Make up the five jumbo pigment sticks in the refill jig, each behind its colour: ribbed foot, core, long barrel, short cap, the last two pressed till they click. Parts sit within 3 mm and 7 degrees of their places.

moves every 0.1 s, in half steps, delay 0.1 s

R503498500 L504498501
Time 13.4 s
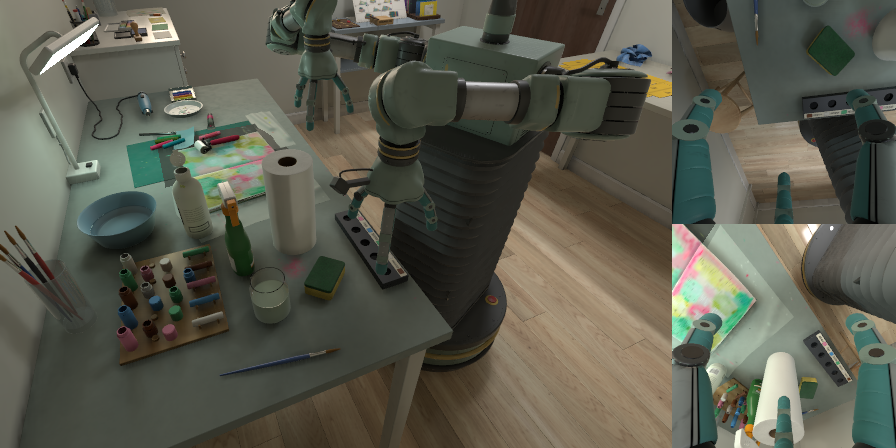C540 R487593480500600500572500431142t500418647i571541647m429541647e462562539 L521601373500600500427500569142t500582647i571459647m429459647e592546380

R503492500 L504492501
R503478500e500482497 L503480500e493486503
R503460502e500464497 L502462501e493468503
R503444502e500450497 L502444501e493452503
R504440501e500444497 L503438502e495446504
R504440501e501444496 L504440501e495448504
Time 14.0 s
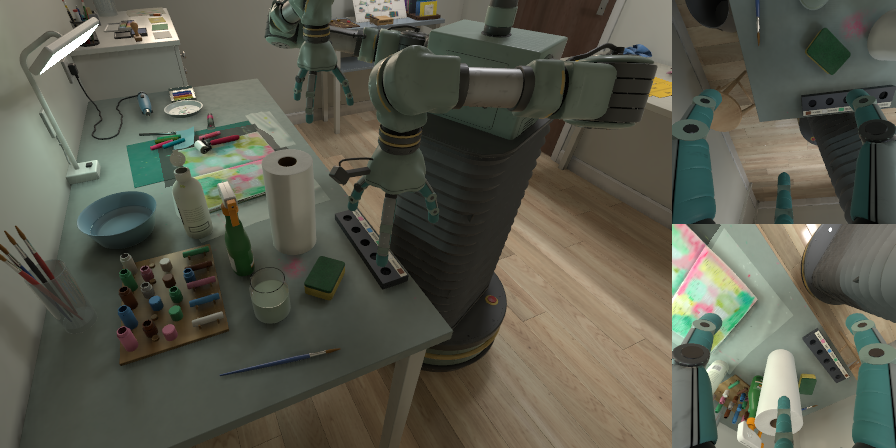C540 R487587480501600500572500431142t500418647i571541647m429541647e462556539 L521595373500600500427500569142t500582647i571459647m429459647e591541380

R503446500e500450497 L504448501e493452503
R503460500e498460499 L503462500e494462498
L503478500
hold
hold
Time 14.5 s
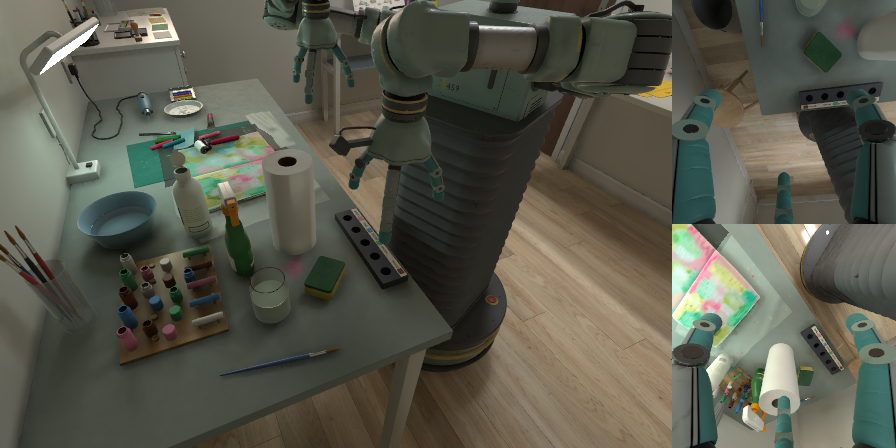C540 R487576480501600500572499431142t500418647i571541647m429541647e462545539 L521585373500600500427500569142t500582647i571459647m429459647e591530380

hold
hold
hold
hold
B500497506
B499492516
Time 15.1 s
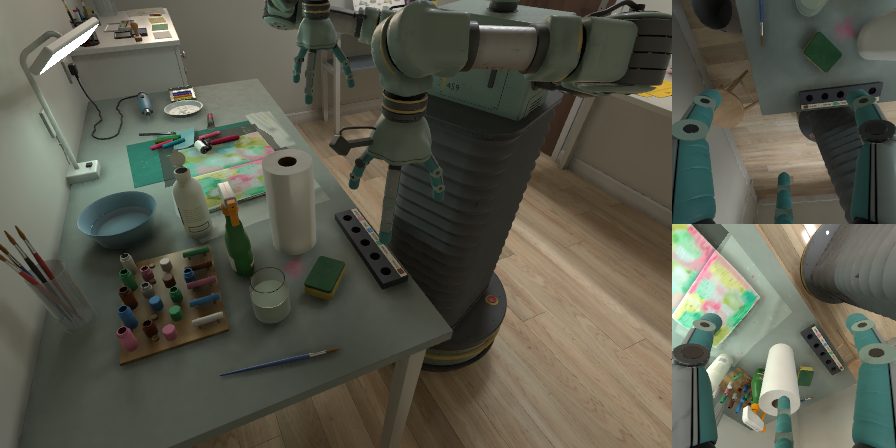C540 R487577480501600500572500431142t500418647i571541647m429541647e462545539 L521585373500600500427500569142t500582647i571459647m429459647e592530380

B498486527
B498481538
B498476548
B497472557
B497468564
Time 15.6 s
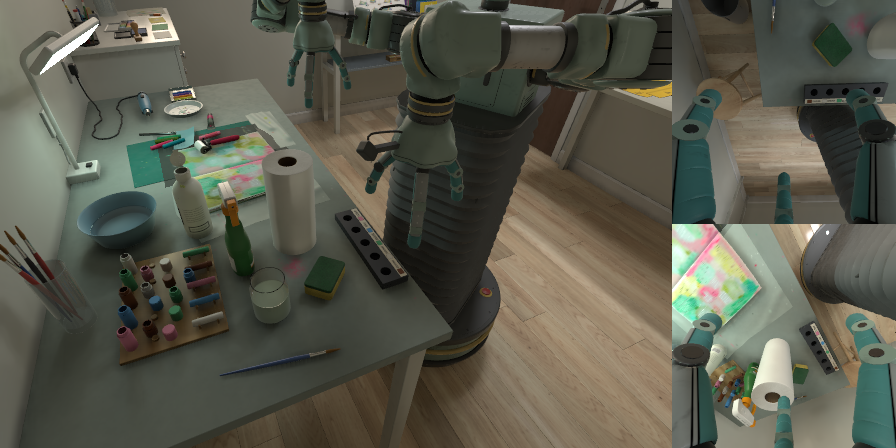C540 R485576474500600500580500440142t500418647i571541647m429541647e453545529 L531585371500600500420500560142t500582647i571459647m429459647e600530386

B497465570
B498462575
B498461578
B497460579
B497460579
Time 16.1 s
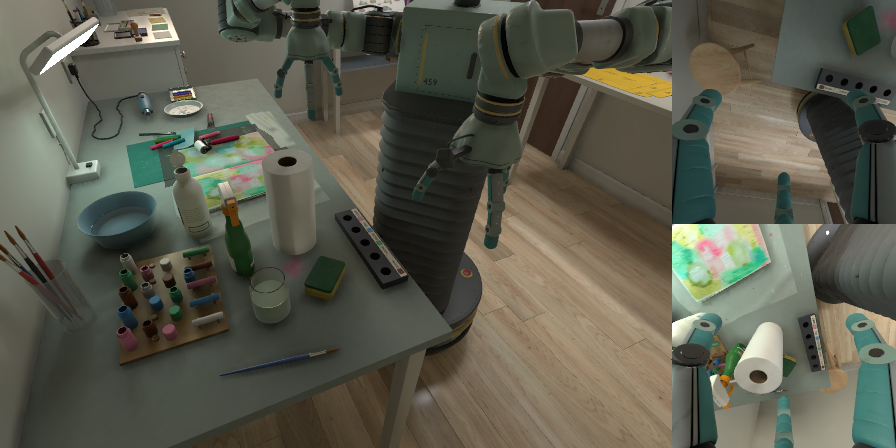C540 R482577456501600500594500466142t500418647i571541647m429541647e434545497 L556585372500600500406500534142t500582647i571459647m429459647e620530408

B497461577
B498464574
B498466568
R504496501 B498469562
B497473554
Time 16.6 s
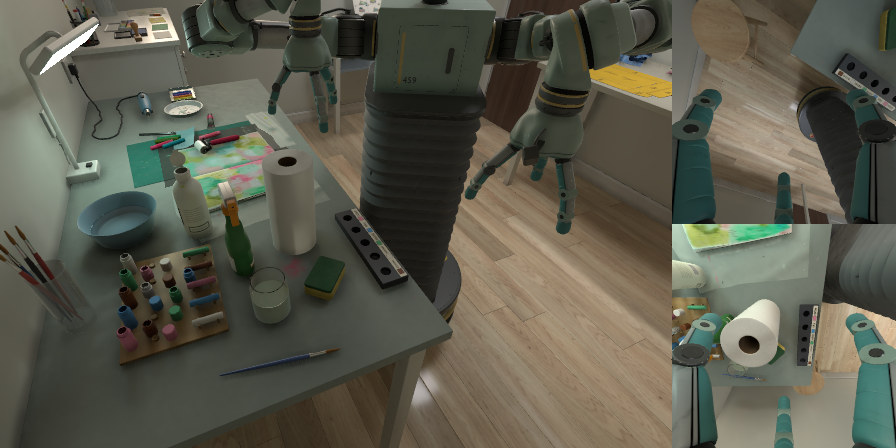C540 R485577440501600500600500492142t500418647i571541647m429541647e427545467 L579585379500600500400500507142t500582647i571459647m429459647e630530430

B498478544
B498483534
B499489523
B499495512
hold
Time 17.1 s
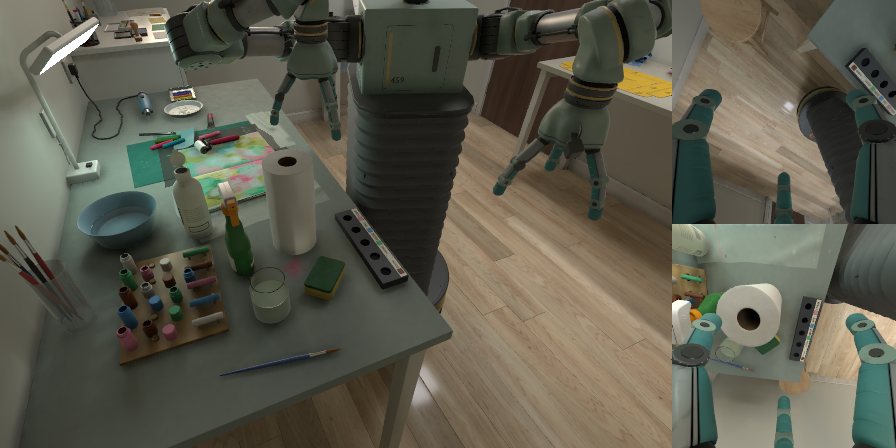C540 R487576433501600500600499505142t500418647i571541647m429541647e427545455 L588585384500600500400500494142t500582647i571459647m429459647e632530440

hold
hold
hold
R500498500t500501500i499500500m501500500
R502502480500496500500t500509500i492496500m508496500
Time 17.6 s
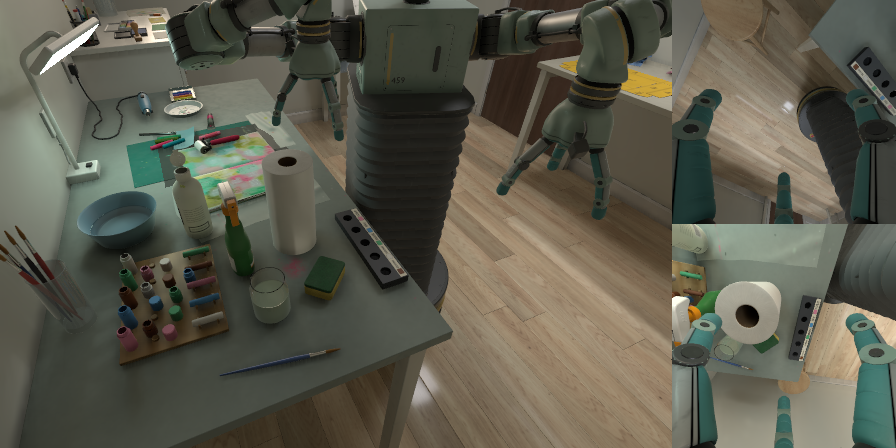C540 R488576433500600500600500506142t500418647i571541647m429541647e427545454 L590585385500600500400500493142t500582647i571459647m429459647e633530441

R504506456500492500500t500512500i490494500m510494500
R504516426499482502500t500511500i491494500m509494500
R503526404499474502500t500508499i491495499m509495499
R498538383497464500500t500506500i491495500m509495500
R492544371496456502500t500505500i491495500m509495500
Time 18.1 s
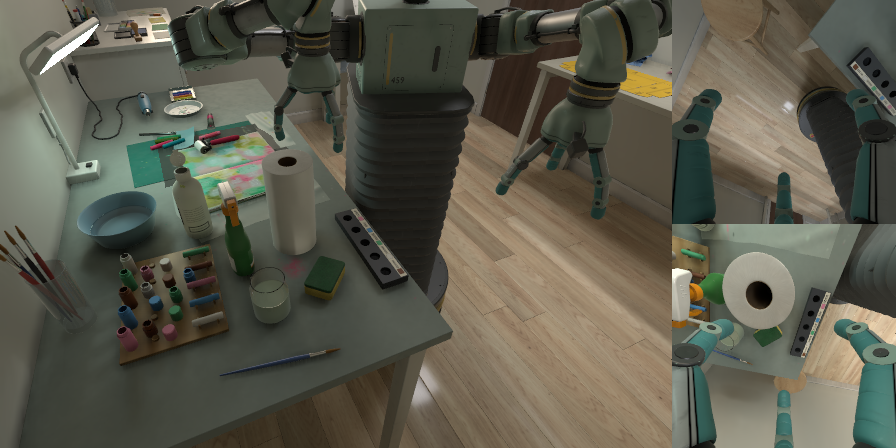C540 R488579420500600501599500516120t500432647i559534647m441534647e430545451 L589585385500600500400500493142t500582647i571459647m429459647e632530441

R484550368496450502500t500506500i490494500m510494500
R476552369496446502500t500507500i490494500m510494500
R466554372498442503500t500508500i490494500m510494500
R454556376497440505500t500508500i490494500m510494500
R438558387495438504500t500508500i490494500m510494500 L502498504
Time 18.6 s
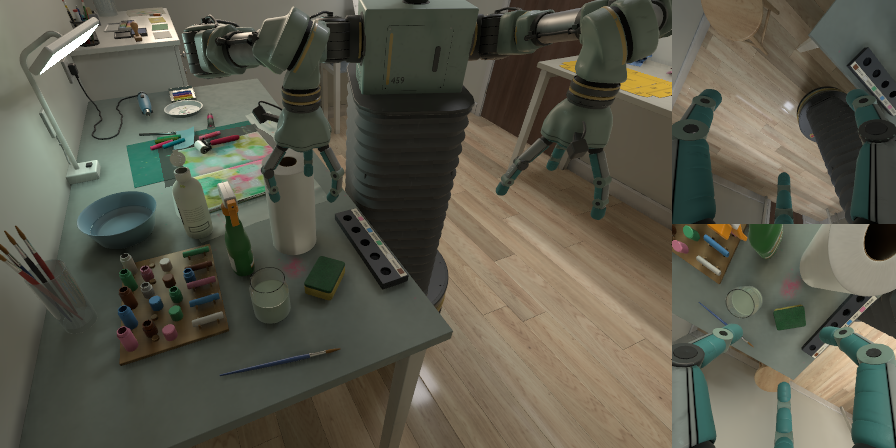C540 R484592389499600500585501553091t500442647i544525647m456525647e440546443 L589585385500600500400500493142t500582647i571459647m429459647e632530441

R422560400495436504500t500508500i490494500m510494500
R404560421497434505500t500508500i489494500m511494500
R388558444497434505500t500511500i489494500m511494500
R375554472497434505500t500512500i489494500m511494500
R369552494497434505500t500512500i490494500m510494500
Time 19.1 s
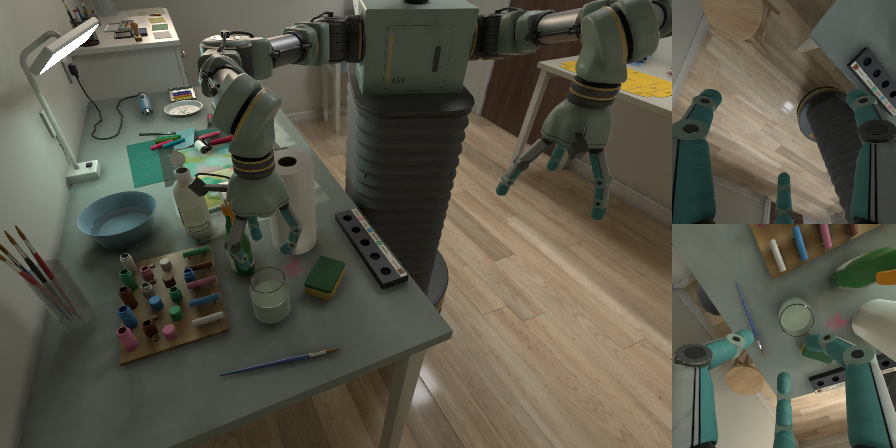C540 R465606367497600497547504588059t500455647i529517647m471517647e447551437 L589585385500600500400500493142t500582647i571459647m429459647e633530441

R365548517498434506500t500512500i495497500m505497500
R366544532498436506500t500513500i496498500m504498500
R369540546501438506500t500507500i498499499m502499499
R372540556501440506500t500508497i486492494m514492494
R376538564501442506500t500504500i499499500m501499500
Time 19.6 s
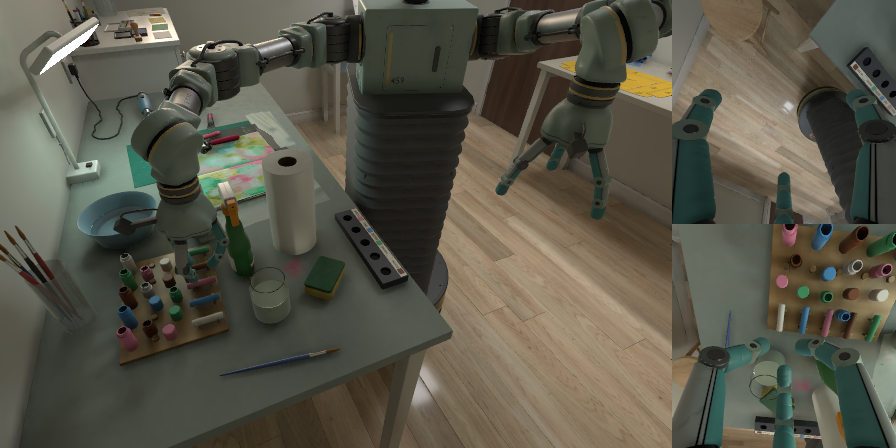C540 R430619371495600495492505600031t500474647i519511647m481511647e434557446 L589585385500600500400500493142t500582647i571459647m429459647e633530441

R378538568501444506500t500508497i492495496m508495496
R382540573501448506500t500515494i486492492m514492492
R389544573501452506500t500499501i505503502m495503502
R401546569499460504500
R418544559499468504500
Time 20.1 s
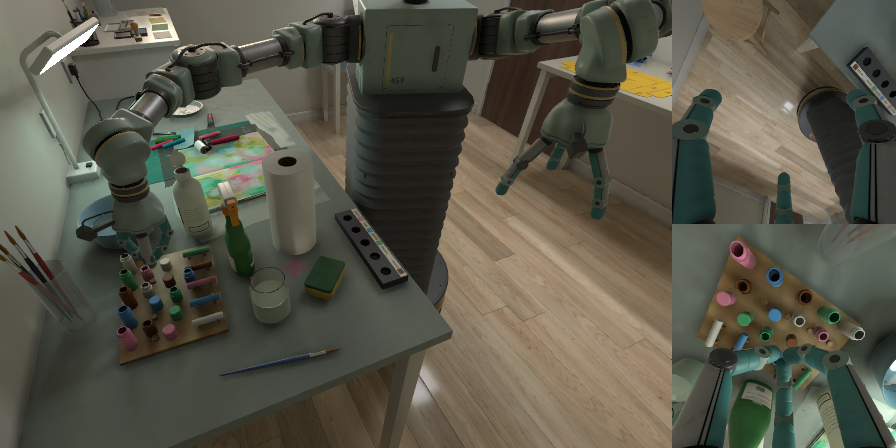C540 R404629385494600493454503589004t500487642i507504641m493504641e423561458 L589585385500600500400500493142t500582647i571459647m429459647e633530441

R440544546500478503500
R461542531
R482528519
R496510509499498502500
hold
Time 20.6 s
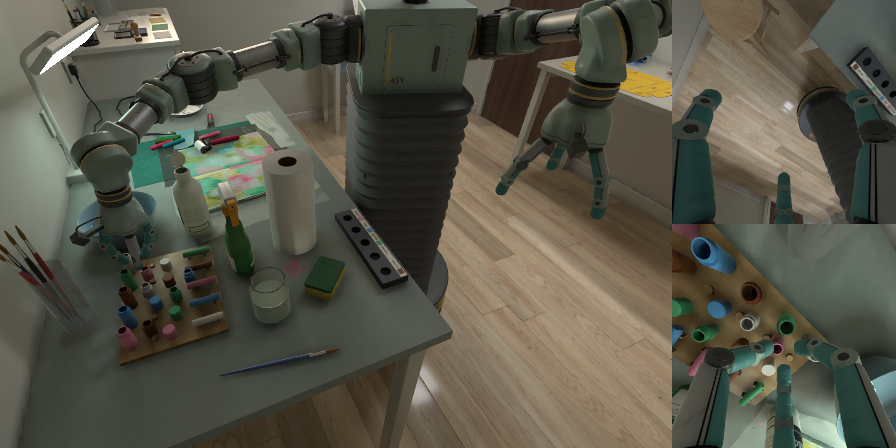C540 R390639394494600493441502580028t500478647i519511647m481511647e419566463 L589585385500600500400500493142t500582647i571459647m429459647e633530441

R503494502
hold
hold
R513498502500498500500
R523500502501494498500
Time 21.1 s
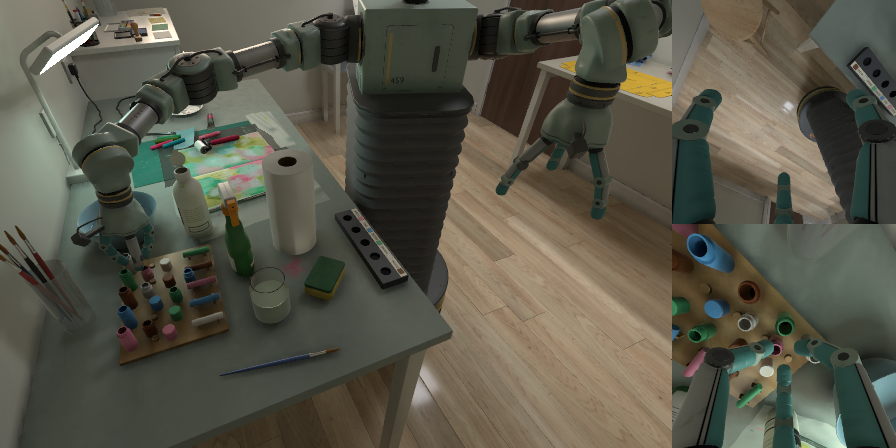C540 R390640394493599492440502580028t500478647i519511647m481511647e418566464 L589585385500600500400500493142t500582647i571459647m429459647e633530441

R522506501
R512512501
R504518501
R502518504
R502516504
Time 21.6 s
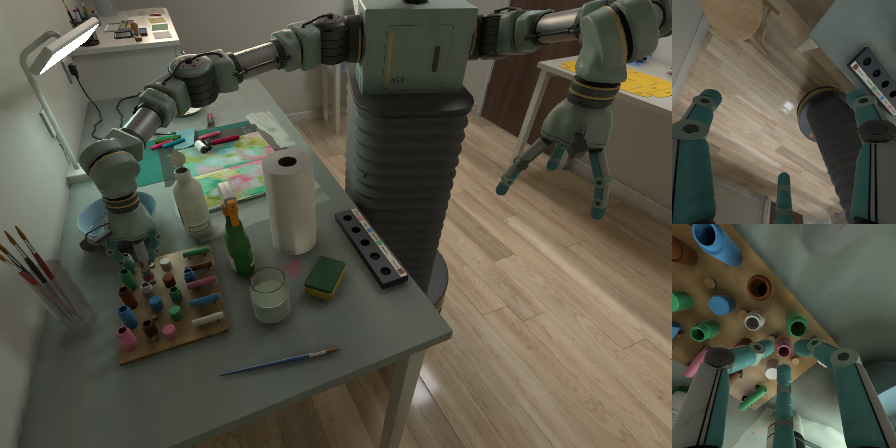C540 R392643394494600493438502578028t500478647i519511647m481511647e419567463 L589585385500600500400500493142t500582647i571459647m429459647e633530441

R503510502
R503504502
R503500502
hold
Rt500504500i496498500m504498500
Rt500505500m505497500
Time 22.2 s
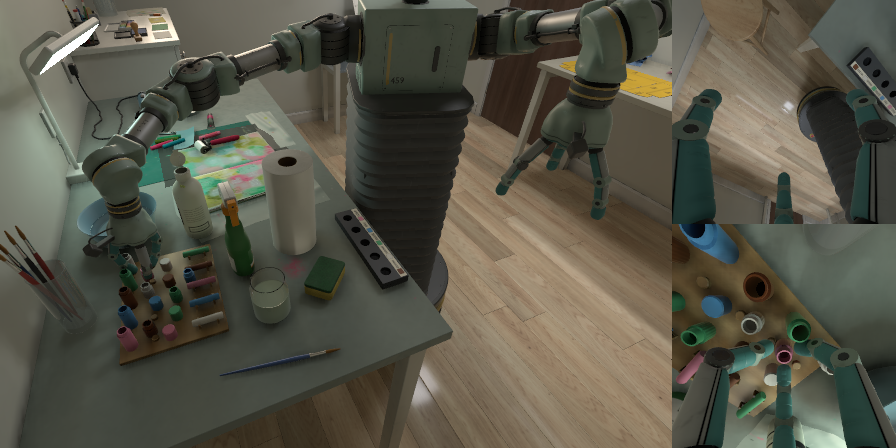C540 R392645393494600493438502578028t500478647i519511647m481511647e420569463 L589585385500600500400500493142t500582647i571459647m429459647e633530441

Rt500505500i495497500
Rt500505500i495497500m505497500
Rt500505500i495497500m505497500
Rt500505500i495497500m505497500
Rt500502499i496497498m504497498
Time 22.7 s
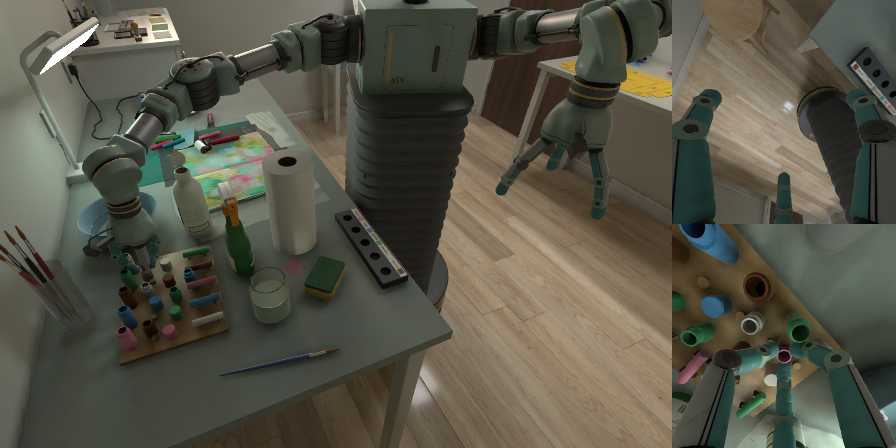C540 R392645393494600493438502578015t500485647i514508647m487508647e420569463 L589585385500600500400500493142t500582647i571459647m429459647e633530441

Rt500506496i490494494m509494494
Rt500510494i485492490m514492490
Rt500511494
Ri487493492
Rm513493493
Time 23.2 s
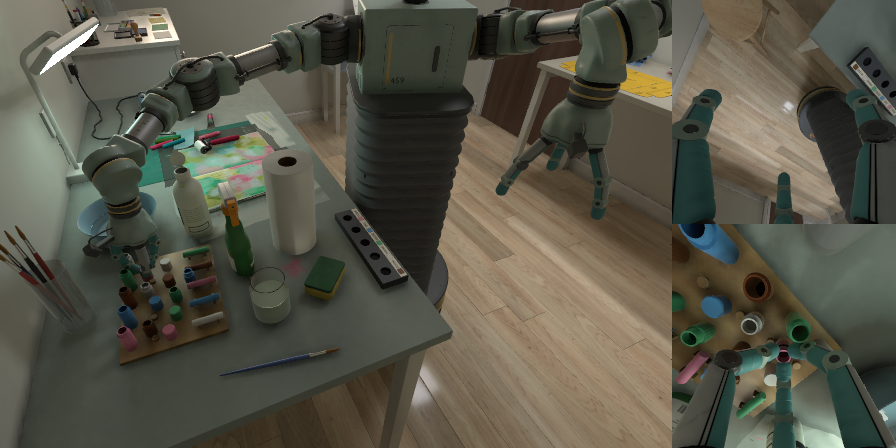C540 R392645393494600493438502578012t500485646i512507646m488507646e420569463 L589585385500600500400500493142t500582647i571459647m429459647e633530441

hold
hold
hold
hold
R505492506
hold
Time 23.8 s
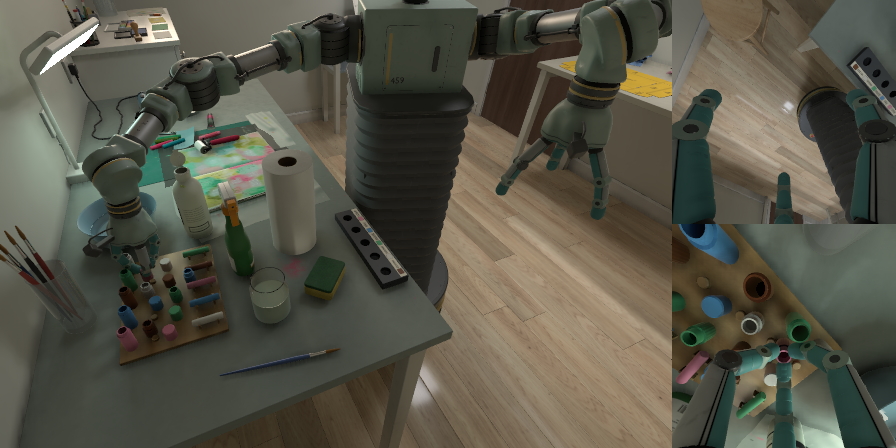C540 R392645393494600492438502578012t500486646i512507646m488507646e420569463 L589585385500600500400500493142t500582647i571459647m429459647e633530441

R505492506
hold
hold
hold
R507476497499496502500
R517456487500492503500
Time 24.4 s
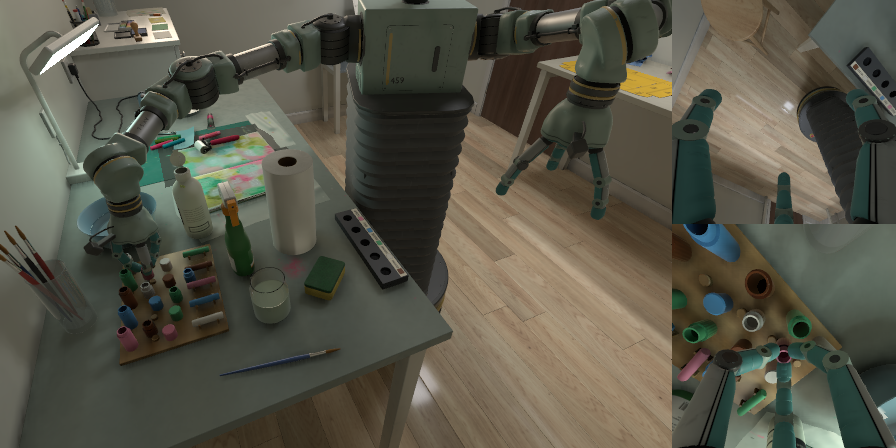C540 R393645394494600492438502578012t500486646i512507646m488507646e419569464 L589585385500600500400500493142t500582647i571459647m429459647e633530441

R538438471502480501500
R564434452504466501500
R587434437506450502500
R603436431508440503500
R617440436506432502500
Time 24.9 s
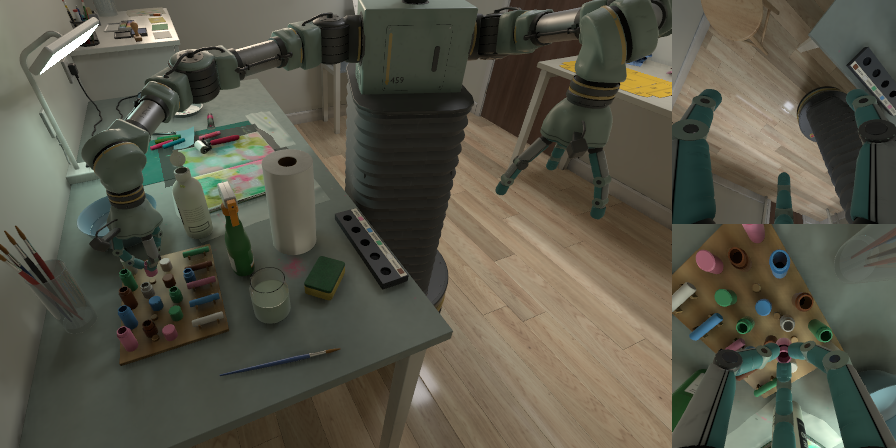C540 R403633386494600493423500564012t500486646i512507646m488507646e423563458 L589585385500600500400500493142t500582647i571459647m429459647e633530441

R624444444506428502500
R630448456506422502500
R635452466506418502500
R640456480507414500500
R642460494507412500500
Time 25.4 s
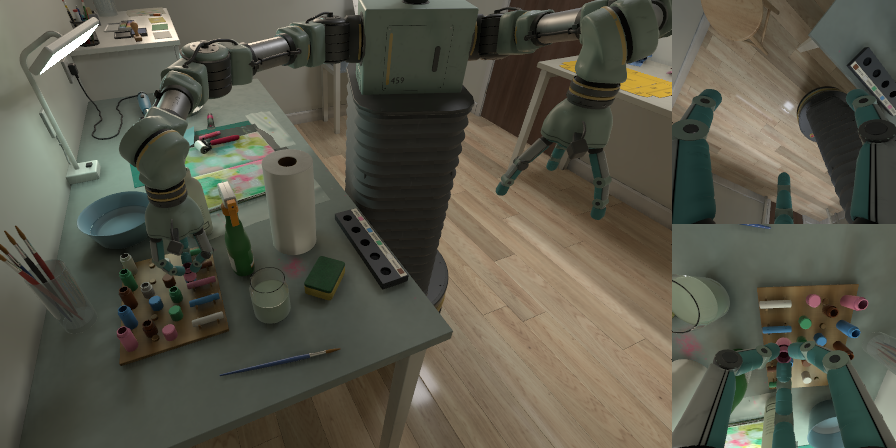C540 R432621372496600496401496509012t500486646i512507646m488507646e434555446 L589585385500600500400500493142t500582647i571459647m429459647e633530441

R642462511507410500500
R639464529507410497500
R635470548507408497500
R631474564507408497500
R622478580505408496500
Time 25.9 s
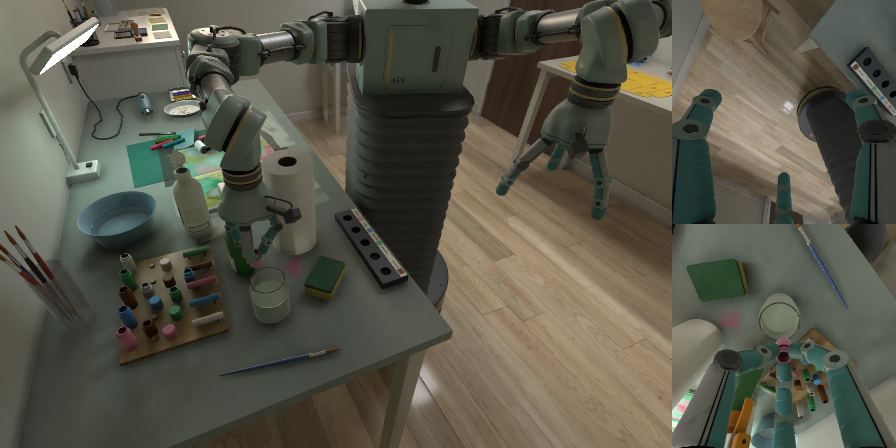C540 R464613375498600499420498440012t500486646i512507646m488507646e440548442 L589585385500600500400500493142t500582647i571459647m429459647e633530441

R612484595505408496500
R599490605505410496500e493496507
R589498616505410493500
R579504623505414493500
R569512631505416493500
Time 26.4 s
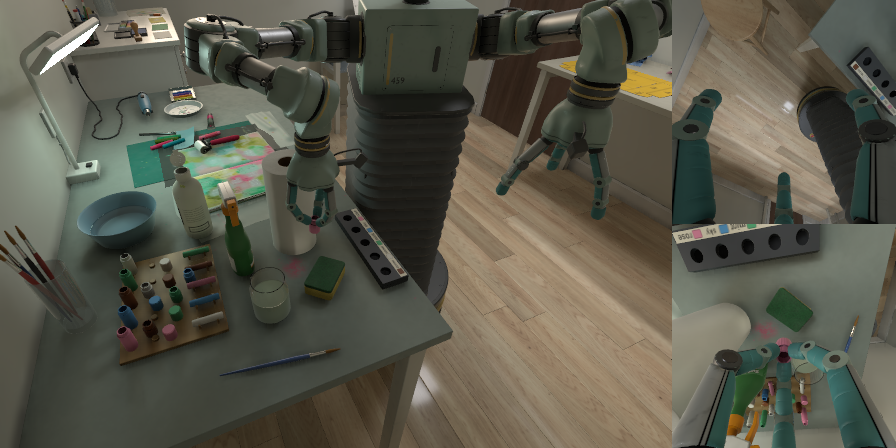C540 R492611400500600502490502401012t500486646i512507646m488507646e437545445 L589585385500600500400500493142t500582647i571459647m429459647e633530441

R558520632503420495500
R549532634502424494500
R539546631502430494500
R529560624503436492500
R520572603503446495500
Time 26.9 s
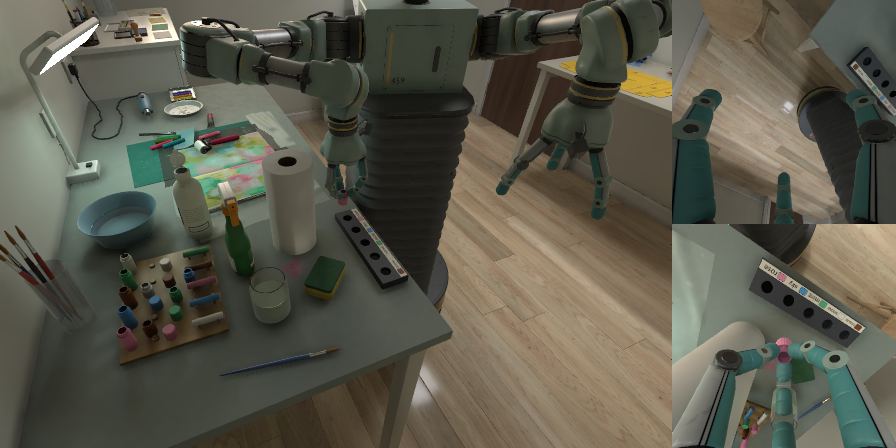C540 R503617428502600503545502411012t500486646i512507646m488507646e435547446 L589585385500600500400500493142t500582647i571459647m429459647e633530441

R511578577503456495500
R507576549502470497500i486494492m513491492
R505566528501482498500
R503540512
R501516506
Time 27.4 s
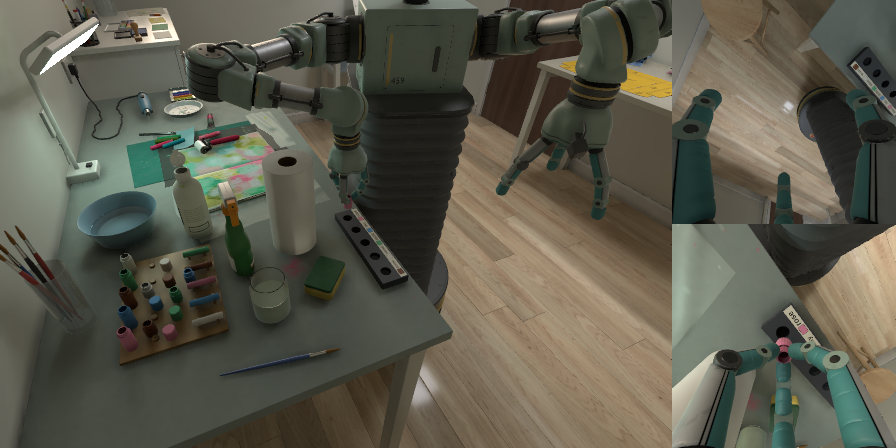C540 R505634444504600506572502431012t500486646i511507646m487506646e436558445 L589585385500600500400500493142t500582647i571459647m429459647e632530441

Ri488492493m514493492
hold
hold
hold
hold
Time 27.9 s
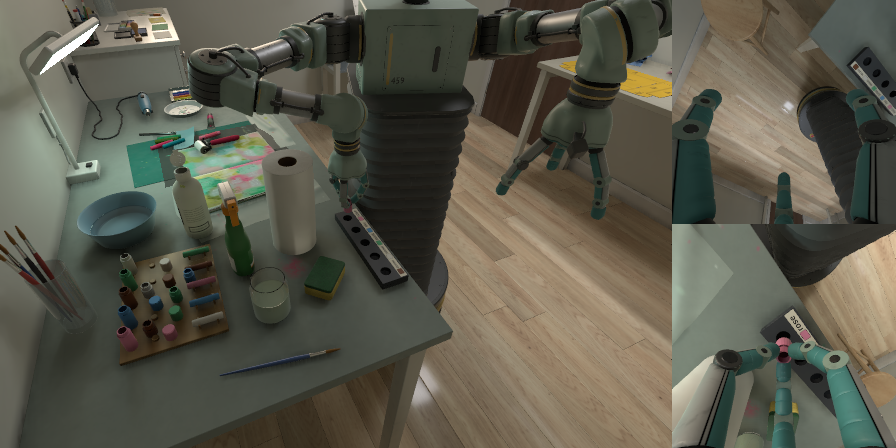C540 R505637445504600506572502431012t500486646i512507646m488507646e436559444 L589585385500600500400500493142t500582647i571459647m429459647e632530441

R500498500
hold
R500498500
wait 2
R503508502496500502500
R505518503495500504500
R504524505
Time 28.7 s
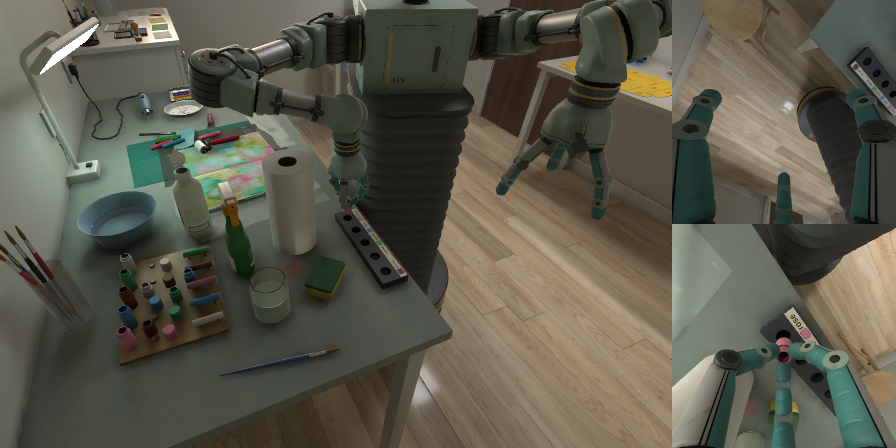C540 R505638444503600505572501431012t500486646i512507646m488507646e436559444 L589585385500600500400500493142t500582647i571459647m429459647e632530441

R502520504
R502518501
R500520503
R499520502
R499518502
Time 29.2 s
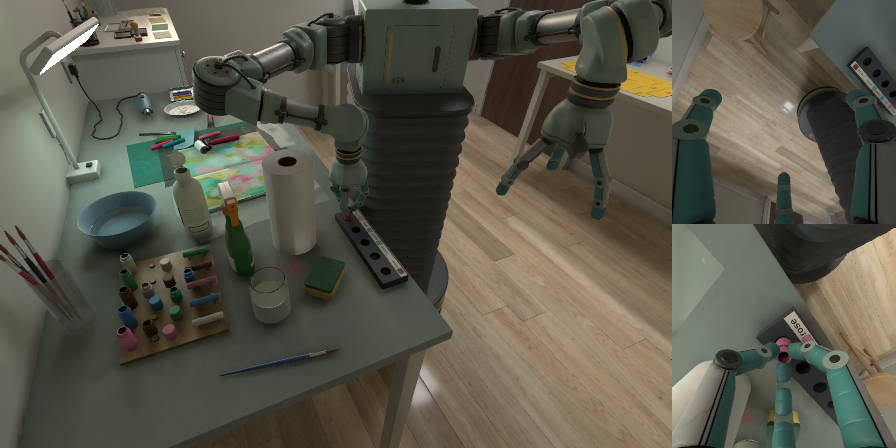C540 R506643445502600504572502431012t500486646i512507646m488507646e438563443 L589585385500600500400500493142t500582647i571459647m429459647e632530441

R502510501
hold
hold
hold
Rt500505498i494496497m507496497
Rt500500501i499500500m501500500
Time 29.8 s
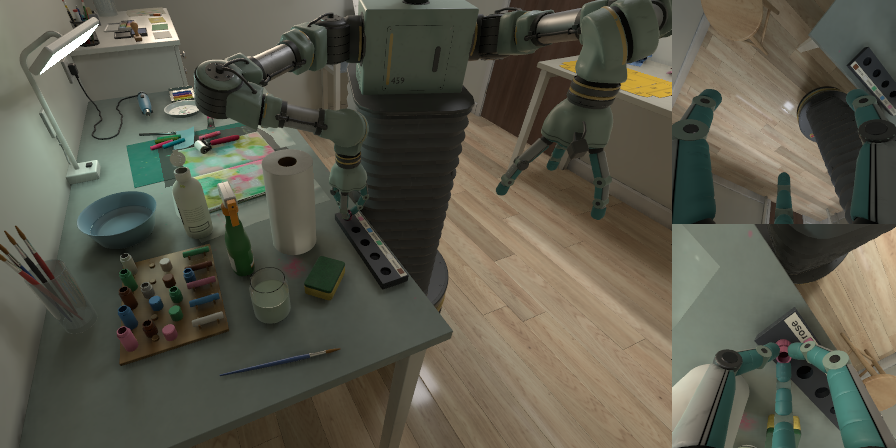C540 R506645445502600504572502431012t500486646i512507646m488507646e438565443 L589585385500600500400500493142t500582647i571459647m429459647e632530441

Rt500498500i501501500m499501500
R500498503t500498500i502501500m498501500
Rt500496499i503502499m497502499
Rt500494500i506504500m494503500
hold
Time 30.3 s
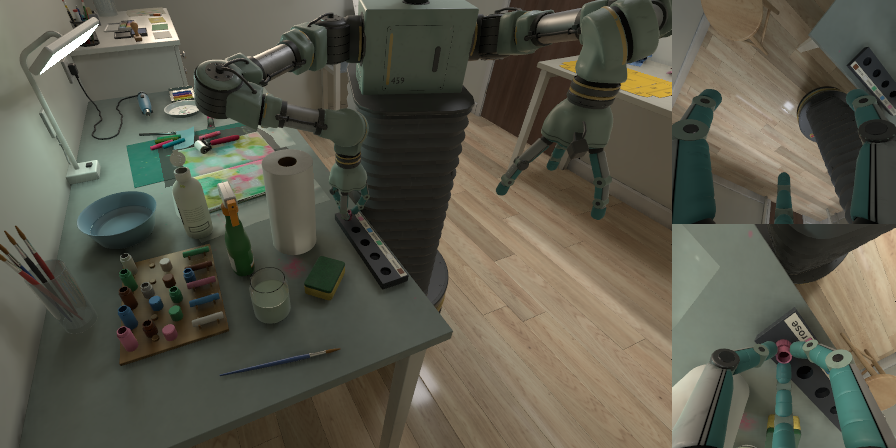C540 R506645445502600504572501431019t500482646i515509646m485509646e438565443 L589585385500600500400500493142t500582647i571459647m429459647e632530441

Ri504502500m496502500
hold
Rt500499500i501500500
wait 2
R501480491499502502500
R503464475499506502500
R501450444499520502500
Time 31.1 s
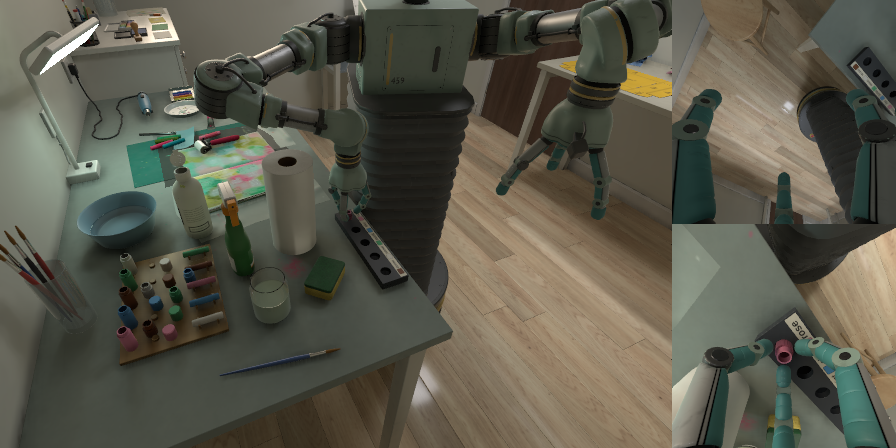C540 R506645444502600504572502431030t500477647i520511646m480511646e438564443 L589585385500600500400500493142t500582647i571459647m429459647e632530441

R498448417499536502500t500501500i499500500
R490448390500554503500t500504498i495497498m505498498
R481448376500564503500t500501500i499500500m500501500
R468450369500574503500m500500501
R458454369499580502500i502501501
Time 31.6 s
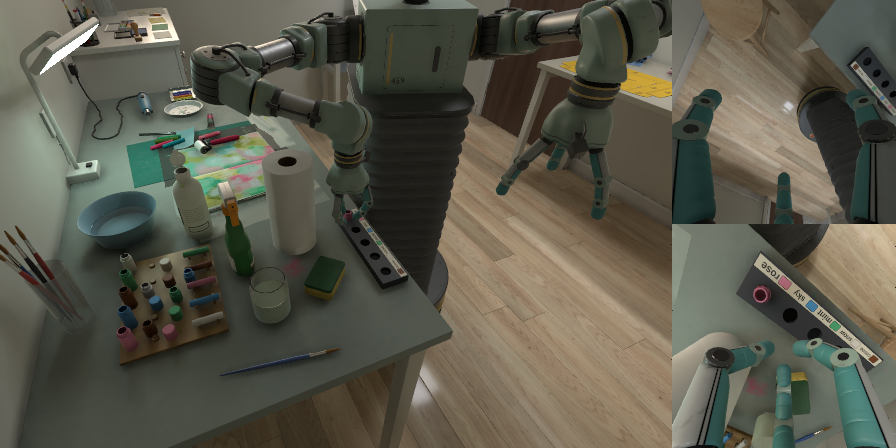C540 R504633424501600504547503412025t500479646i517510646m482510645e439557442 L589585385500600500400500493142t500582647i571459647m429459647e632530441

R445460374499586504500
R432462378499588504500
R419466386499592504500
R408470392498594503500
R397476404497596505500
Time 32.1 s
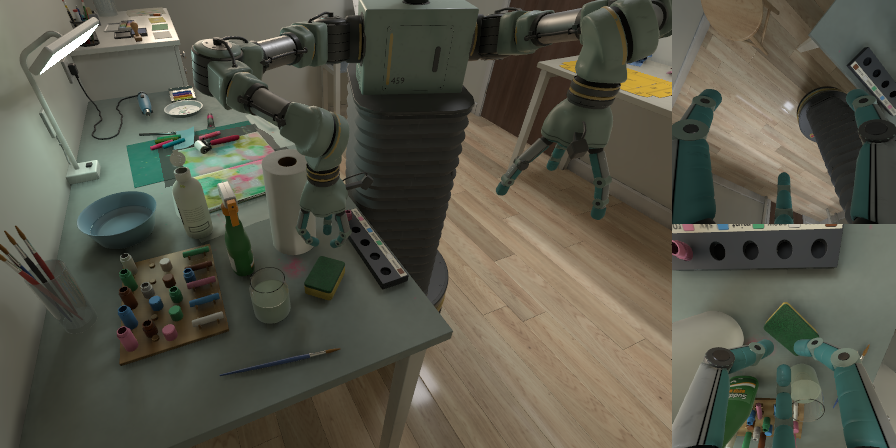C540 R488624391501600504472504404028t500478647i519511646m481511647e441553441 L589585385500600500400500493142t500582647i571459647m429459647e633530441

R386480416497598505500
R373486434499598504500
R366492451498596503500
R359498473498594503500
R357504494498590503500
